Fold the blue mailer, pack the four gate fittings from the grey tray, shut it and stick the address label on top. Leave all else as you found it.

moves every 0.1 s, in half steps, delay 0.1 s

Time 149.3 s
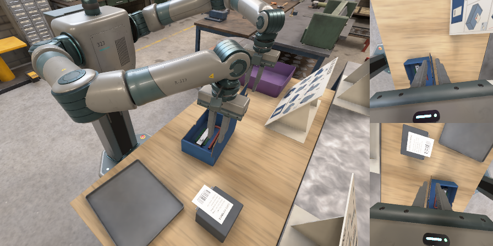C544 R523612348499600501415498553025e440559336 L569612419499600501585502447026e538539498

hold
hold
hold
R497526505 L492526501
R497554505 L488552502
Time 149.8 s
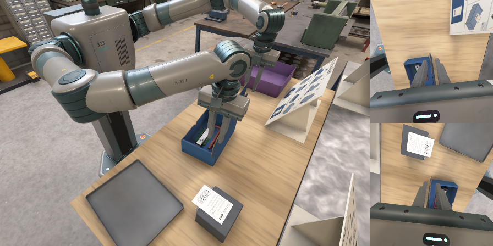C544 R523612348499600501415498553025e440559336 L569612419499600501585502447026e538539498

R497576505e503542495 L488572504
R498574502e506540497 L492572503
R498550502500498500500e502524500 L496550503
Re507514503
hold
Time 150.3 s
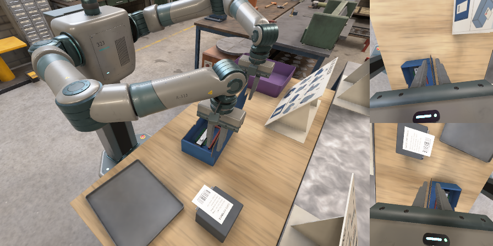C544 R523624349498600501415498553025e440565335 L567624419499600501585502447026e540545498

R496498503
hold
hold
L498498500
hold
